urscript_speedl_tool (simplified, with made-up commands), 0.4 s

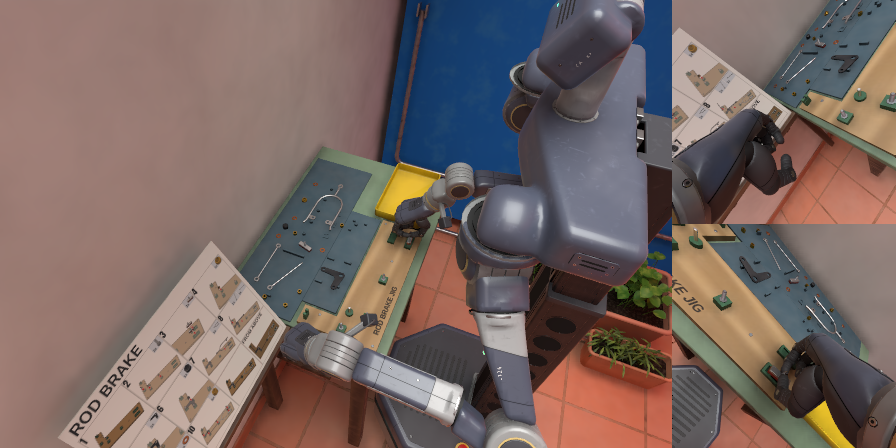R 197 980 785, 10 99 1, -98 10 18, 0, tips 18 37 106, 20 52 108, 7 45 63, -10 43 56, -22 41 51. L -61 940 425, 0 100 0, 66 0 -75, 8, tips 18 -30 106, 18 -64 108, 6 -43 74, -10 -40 66, -22 -39 60. Base. Camera 1005, 0 76 65, 100 0 0

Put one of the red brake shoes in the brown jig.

right: speedl(in_tool([0.001, -0.001, 0.012, 0.00, -0.06, 0.12]), a=5)
right: rq_move(255)
right: set_thumb([0.000, 0.000, 0.000])
right: set_index([0.000, 0.000, 0.000])
right: set_middle([0.000, 0.000, 0.000])
right: set_ring([0.000, 0.000, 0.000])
right: set_little([0.000, 0.000, 0.000])
left: speedl(in_tool([0.000, 0.000, 0.000, 0.00, 0.00, 0.00]), a=5)
left: rq_move(232)
left: set_thumb([0.000, 0.000, 0.000])
left: set_index([0.000, 0.000, 0.000])
left: set_middle([0.000, 0.000, 0.000])
left: set_ring([0.000, 0.000, 0.000])
left: set_little([0.000, 0.000, 0.000])
set_base([0.000, 0.000, 0.000])
